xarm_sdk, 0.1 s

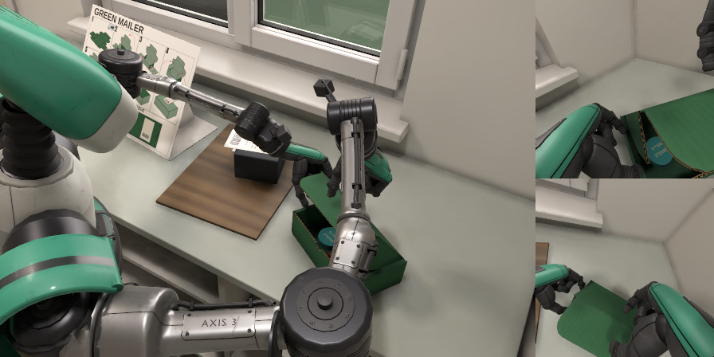R 554 -32 989, -27 17 -95, 96 5 -26, 29, tips 15 16 124, 15 77 125, 6 43 74, -10 40 66, -21 39 59. L 569 86 863, 2 -51 -86, -100 -5 0, 32, tips 16 -14 125, 15 -79 126, 6 -43 74, -10 -40 66, -22 -39 60. Base. Camera 136 -596 1618, 31 68 -66, 91 -41 1
right.set_servo_cartesian([554.2, -32.4, 988.8, -164.7, -10.2, 90.2])
right.set_gripper_position(253)
right.move_thumb(14.7, 16.5, 124.2)
right.move_index(14.8, 77.0, 125.2)
right.move_middle(6.5, 43.3, 74.1)
right.move_ring(-10.0, 40.2, 66.1)
right.move_little(-21.2, 39.0, 59.2)
left.set_servo_cartesian([569.0, 86.2, 862.9, 179.9, -30.4, -87.0])
left.set_gripper_position(287)
left.move_thumb(16.3, -13.6, 124.8)
left.move_index(15.3, -78.6, 125.7)
left.move_middle(6.3, -43.3, 74.1)
left.move_ring(-10.0, -39.9, 65.9)
left.move_little(-21.6, -38.8, 59.7)
base.move(0.0, 0.0, 0.0)

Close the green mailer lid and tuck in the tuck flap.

right.set_servo_cartesian([556.1, -31.1, 988.4, -164.4, -9.7, 90.2])
right.move_thumb(14.8, 16.0, 124.2)
right.move_middle(6.5, 43.3, 74.2)
right.move_ring(-10.0, 40.2, 66.3)
right.move_little(-21.1, 39.6, 58.6)
left.set_servo_cartesian([568.2, 84.1, 854.2, 179.3, -30.0, -86.7])
left.set_gripper_position(309)
left.move_thumb(13.3, -12.6, 124.8)
left.move_index(14.3, -82.6, 125.7)
left.move_middle(6.3, -43.5, 73.8)
left.move_little(-21.4, -38.8, 59.7)
base.move(-0.1, 0.1, 0.0)
